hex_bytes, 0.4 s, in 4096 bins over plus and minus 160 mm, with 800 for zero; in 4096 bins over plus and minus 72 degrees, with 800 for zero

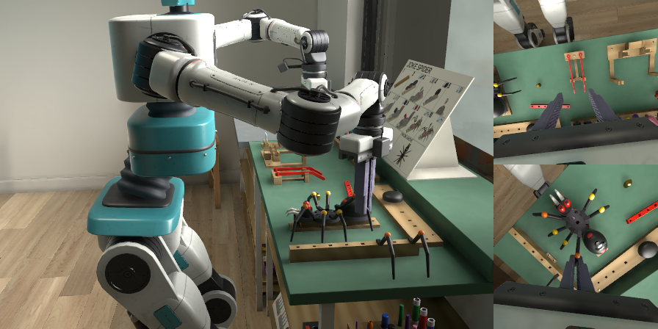R 241 423 979, 0 100 0, 72 0 69, 6. L 179 361 1349, 0 100 0, -7 0 100, 64. Base. Camera 497, -1 31 95, 100 2 0

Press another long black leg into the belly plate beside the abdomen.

8018018568038007FAFFF800800800800800800809800800800
